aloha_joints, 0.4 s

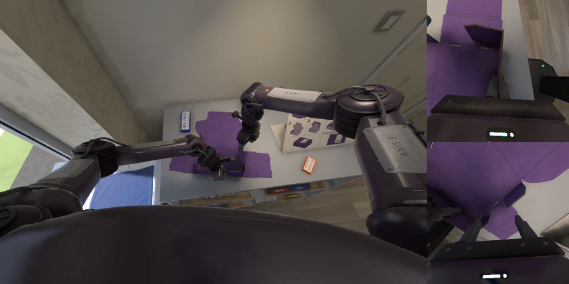R joints 83 16 -115 66 -70 8 91, 507 -126 888, -14 -6 -99, 77 -63 -7, 76. L joints 47 26 -88 86 -45 -19 41, 384 -37 804, 1 -44 -90, -100 0 -1, 3. Torso joints 841. Base. Camera 121 6 1537, 52 4 -85, 8 -100 0
[0.816, 0.453, -1.541, 1.501, -0.783, -0.325, 0.715, 0.02, 1.448, 0.274, -2.002, 1.159, -1.229, 0.145, 1.594, 0.69, 0.841, 0.000, 0.000, 0.000]

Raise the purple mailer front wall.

[0.808, 0.445, -1.548, 1.473, -0.772, -0.315, 0.702, 0.00, 1.517, 0.285, -2.133, 1.239, -0.998, 0.058, 1.188, 0.69, 0.840, 0.000, 0.000, 0.000]
